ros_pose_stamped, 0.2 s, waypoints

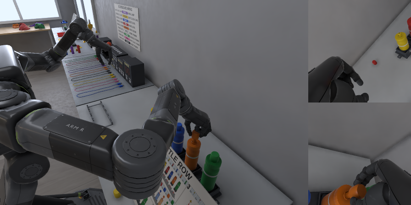R 520 -380 244, 0 0 -100, 77 -63 0, 22, tips 15 27 124, 23 63 125, 7 65 125, -10 43 56, -22 42 51. L 452 237 371, 0 0 -100, -91 42 0, 8, tips 15 -30 125, 15 -63 126, 6 -43 75, -10 -40 66, -22 -39 59. Base. Camera 82 -684 732, 51 66 -56, 79 -62 -1
right_pose: {position: {x: 0.5204, y: -0.3805, z: 0.2437}, orientation: {x: 0.904, y: 0.427, z: -0.001, w: 0.001}}
right_gripper: {position: 0.0216}
right_thumb: {thumb_x: 0.0152, thumb_y: 0.0274, thumb_z: 0.1240}
right_index: {index_x: 0.0233, index_y: 0.0628, index_z: 0.1252}
right_middle: {middle_x: 0.0065, middle_y: 0.0653, middle_z: 0.1246}
right_ring: {ring_x: -0.0097, ring_y: 0.0429, ring_z: 0.0558}
right_little: {little_x: -0.0218, little_y: 0.0416, little_z: 0.0508}
left_pose: {position: {x: 0.4517, y: 0.2373, z: 0.3710}, orientation: {x: 0.537, y: -0.844, z: 0.000, w: 0.001}}
left_gripper: {position: 0.0079}
left_thumb: {thumb_x: 0.0153, thumb_y: -0.0302, thumb_z: 0.1246}
left_index: {index_x: 0.0152, index_y: -0.0631, index_z: 0.1258}
left_middle: {middle_x: 0.0063, middle_y: -0.0432, middle_z: 0.0745}
left_ring: {ring_x: -0.0102, ring_y: -0.0400, ring_z: 0.0659}
left_little: {little_x: -0.0216, little_y: -0.0390, little_z: 0.0594}
base: {forward: 0.0000, left: 0.0000, turn_left: 0.000}

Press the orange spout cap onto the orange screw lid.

right_pose: {position: {x: 0.5207, y: -0.3786, z: 0.2415}, orientation: {x: 0.906, y: 0.424, z: -0.008, w: 0.005}}
right_gripper: {position: 0.0058}
right_thumb: {thumb_x: 0.0173, thumb_y: 0.0469, thumb_z: 0.1177}
right_index: {index_x: 0.0223, index_y: 0.0514, index_z: 0.1213}
right_middle: {middle_x: 0.0063, middle_y: 0.0571, middle_z: 0.1215}
right_ring: {ring_x: -0.0098, ring_y: 0.0431, ring_z: 0.0556}
right_little: {little_x: -0.0211, little_y: 0.0406, little_z: 0.0524}
left_pose: {position: {x: 0.4516, y: 0.2374, z: 0.3711}, orientation: {x: 0.535, y: -0.845, z: -0.001, w: -0.002}}
left_thumb: {thumb_x: 0.0152, thumb_y: -0.0303, thumb_z: 0.1246}
left_index: {index_x: 0.0168, index_y: -0.0619, index_z: 0.1257}
left_middle: {middle_x: 0.0062, middle_y: -0.0433, middle_z: 0.0738}
left_ring: {ring_x: -0.0103, ring_y: -0.0400, ring_z: 0.0651}
left_little: {little_x: -0.0215, little_y: -0.0390, little_z: 0.0595}
base: {forward: -0.0002, left: 0.0000, turn_left: 0.000}
